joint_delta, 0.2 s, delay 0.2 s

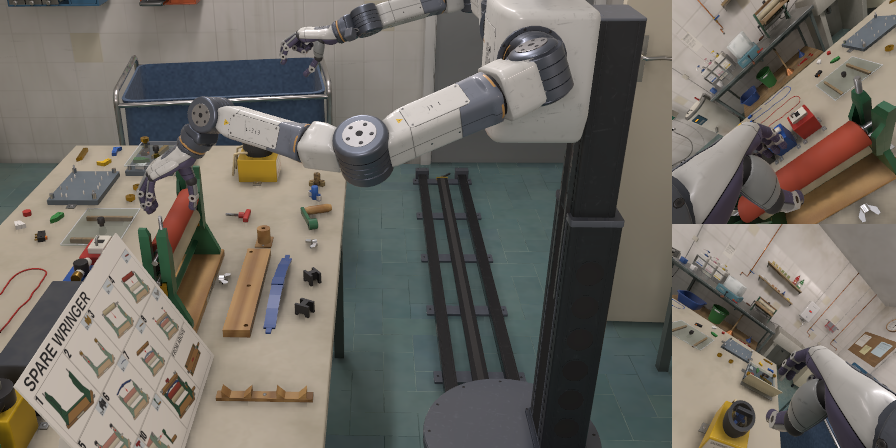R joints 84 89 -93 116 -154 34 -111, 574 -440 333, 49 -4 -87, 87 -8 50, 52, tips 15 13 124, 24 80 125, 7 80 125, -10 40 66, -22 39 59. L joints 69 20 -61 55 44 -62 31, 768 172 215, 0 -1 -100, -100 2 0, 64, tips 15 -7 124, 21 -86 126, 4 -86 125, -12 -87 122, -27 -87 110. Torso joints 781. Base. Camera 348 1574 882, 6 -89 -45, -100 -5 -2

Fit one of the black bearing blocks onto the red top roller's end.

R500500500500501500499500t500500500i500501500m500500500r500500500l500500500 L505502503505502490498501t500500500i500500500m500500500r500499500l499496499 B500500500
